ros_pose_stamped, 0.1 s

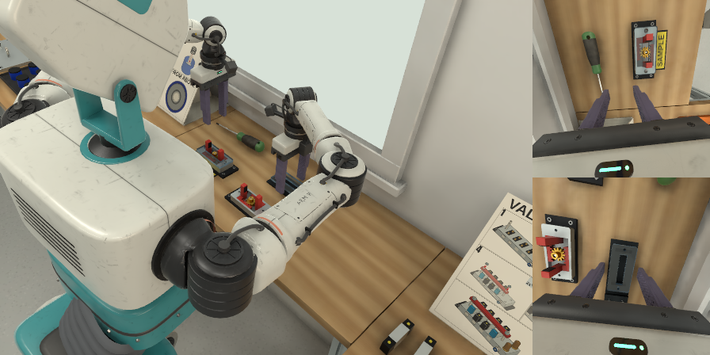R 554 -9 28, 0 0 -100, 99 -11 0, 72. L 567 294 94, 0 0 -100, -100 4 0, 52. Base. Camera -213 -504 844, 60 45 -66, 64 -77 6
right_pose: {position: {x: 0.5538, y: -0.0085, z: 0.0280}, orientation: {x: 0.745, y: 0.667, z: 0.003, w: 0.000}}
right_gripper: {position: 0.0724}
left_pose: {position: {x: 0.5674, y: 0.2940, z: 0.0937}, orientation: {x: 0.692, y: -0.722, z: 0.002, w: 0.001}}
left_gripper: {position: 0.0524}
base: {forward: 0.0000, left: 0.0000, turn_left: 0.000}

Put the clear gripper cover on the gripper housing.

right_pose: {position: {x: 0.5537, y: -0.0086, z: 0.0281}, orientation: {x: 0.745, y: 0.667, z: 0.002, w: 0.000}}
right_gripper: {position: 0.0324}
left_pose: {position: {x: 0.5674, y: 0.2938, z: 0.0937}, orientation: {x: 0.692, y: -0.722, z: 0.002, w: 0.001}}
base: {forward: -0.0001, left: 0.0000, turn_left: 0.000}
